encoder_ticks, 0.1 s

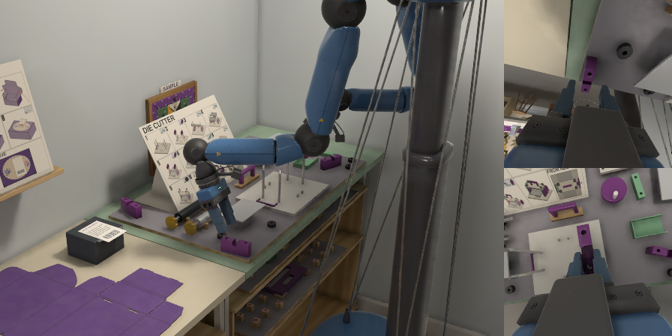R joints -47 -28 123 -26 -72 50, 330 -82 164, 56 0 -83, 0 -100 0, 21. L joints 34 4 86 -12 -111 -30, 309 418 97, -40 -4 -91, 11 -99 0, 46. Torso joints 831. Base. Camera -625 1845 1001, 47 -79 -39, -86 -52 1
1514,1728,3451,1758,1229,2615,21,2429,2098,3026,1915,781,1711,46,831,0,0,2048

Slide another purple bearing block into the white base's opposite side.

1513,1729,3442,1756,1236,2619,0,2429,2099,3016,1916,789,1712,46,831,0,0,2048
